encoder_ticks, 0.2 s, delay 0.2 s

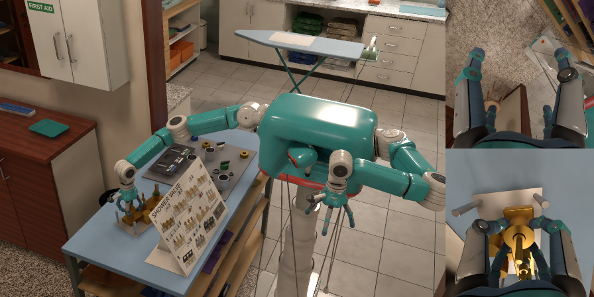R joints 15 71 -25 57 81 -72 133, 344 -692 72, 0 1 -100, -90 -43 0, 44, tips 0 -30 124, 29 0 123, 0 27 123, -29 0 123. L joints 87 49 -59 110 -79 102 -10, 396 140 391, 0 0 -100, 0 -100 0, 126, tips 0 73 123, 73 0 123, 0 -73 123, -73 0 123. Torso joints 565. Base. Camera 1503 224 1348, -77 -32 -55, -40 92 2
2215,2854,1763,2692,2965,1232,3561,44,0,-30,124,29,0,123,0,27,123,-29,0,123,3038,2602,1375,3294,1149,3204,1938,126,0,73,123,73,0,123,0,-73,123,-73,0,123,565,0,0,2048

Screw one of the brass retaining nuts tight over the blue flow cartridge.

2217,2858,1754,2694,2970,1236,3013,53,0,-33,124,33,0,123,0,33,123,-33,0,123,3038,2602,1375,3294,1149,3204,1938,126,0,73,123,73,0,123,0,-73,123,-73,0,123,565,0,0,2048
